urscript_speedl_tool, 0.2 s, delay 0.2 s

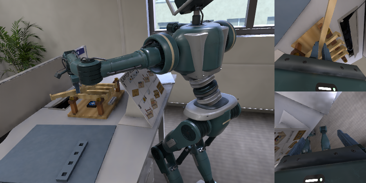R 208 396 1287, 0 100 0, 82 0 57, 110. L -374 433 993, -12 96 24, -43 -26 86, 13. Base. Camera 605, -4 43 90, 100 9 0

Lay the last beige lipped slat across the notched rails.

speedl(in_tool([0.000, 0.000, 0.000, 0.00, 0.00, 0.00]), a=5) # right
rq_move(0) # right
speedl(in_tool([-0.193, 0.196, 0.042, 0.07, -0.19, 0.75]), a=5) # left
rq_move(239) # left
set_base([0.000, 0.000, 0.00])
